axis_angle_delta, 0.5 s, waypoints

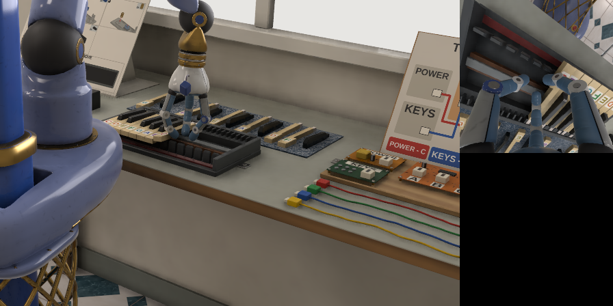R 338 -153 52, -11 3 -99, 24 97 0, 28, tips 0 -22 147, 19 10 146, -20 11 147. Base. Camera -1140 -750 611, 89 29 -35, 33 -94 5

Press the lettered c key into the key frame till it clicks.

position: 0.1 -0.2 0.9; rotation: -0.57 -0.48 -0.66 0.2; gripper: 3.0; thumb: 0.0 0.0 0.0; index: 0.1 0.5 0.1; middle: 0.0 0.0 0.0
base: 0.0 0.0 0.0
